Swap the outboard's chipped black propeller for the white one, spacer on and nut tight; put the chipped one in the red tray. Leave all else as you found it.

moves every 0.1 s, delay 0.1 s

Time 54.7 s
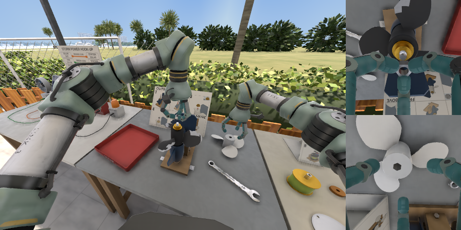C531 R583601374500600500426500432070t500457645i537522645m462522645e599546304 L504561347500600500400500491014t500516632i513493631m487493632e442524322

L531497453500519500500
L537505446500522500500
L538511444500523500500i493506495m509503495
L537518445499523500500
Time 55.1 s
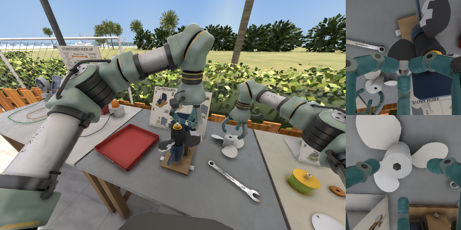C531 R583601374500600500426500432070t500457645i537522645m462522645e599546305 L514560332500600501401500512014t500516632i513493631m487493632e448522322

L535525447499521500500e536525505
L529538455499518499500e533534507
L522550464500514499500e525544509
L515560475500510499500
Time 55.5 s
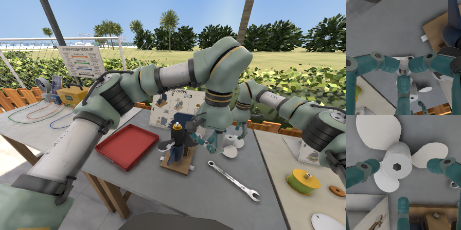C531 R583602374500600500426500432070t500457645i537522645m462522645e599546305 L527569314499600500407499537014t500516632i514493632m487493632e461530323

L510565482500507500500
L508567486500505500500
L507568488500505500500
L507567488500505500500
